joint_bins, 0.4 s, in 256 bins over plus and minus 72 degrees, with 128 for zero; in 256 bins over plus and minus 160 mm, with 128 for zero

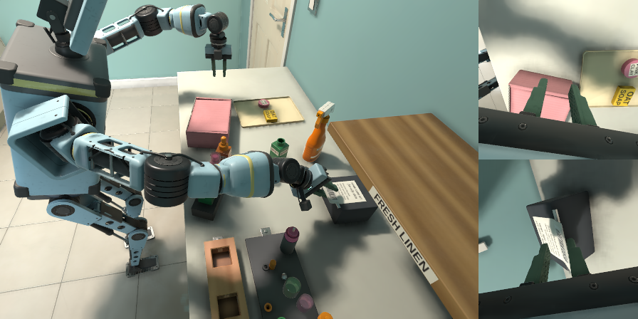R joints 124 54 -123 63 -111 24 -43, 730 -549 102, 80 -19 -57, -55 14 -82, 27. L joints 127 22 -98 65 108 -92 -71, 600 145 171, -1 -9 -100, 92 -40 2, 34. Torso joints 451. Base. Camera 260 -888 735, 29 64 -72, 93 -37 4

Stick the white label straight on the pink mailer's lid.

128 128 128 127 130 128 126 25 128 128 128 128 128 128 128 79 128 128 128 128
